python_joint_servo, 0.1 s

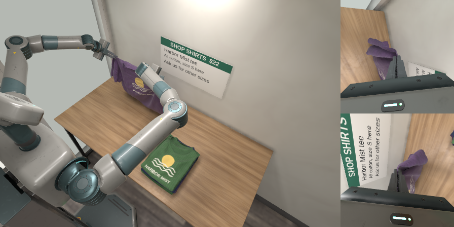R joints 98 15 -96 85 -121 71 -14, 816 -3 445, 66 5 -75, -75 1 -66, 3. L joints 113 52 -120 88 -101 44 -47, 817 403 447, 66 -5 -75, 75 -1 66, 3. Torso joints 937. Base. Camera 31 -583 1319, 53 33 -78, 57 -82 4
right.servo_j([1.707, 0.268, -1.672, 1.482, -2.118, 1.237, -0.242])
right.gripper.move(0.003)
left.servo_j([1.974, 0.907, -2.096, 1.542, -1.766, 0.766, -0.826])
left.gripper.move(0.003)
torso.move(0.937)
base.move(0.000, 0.000, 0.000)

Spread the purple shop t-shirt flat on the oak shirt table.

right.servo_j([1.676, 0.292, -1.680, 1.585, -2.101, 1.281, -0.178])
right.gripper.move(0.005)
left.servo_j([1.966, 0.961, -2.116, 1.648, -1.790, 0.804, -0.781])
left.gripper.move(0.005)
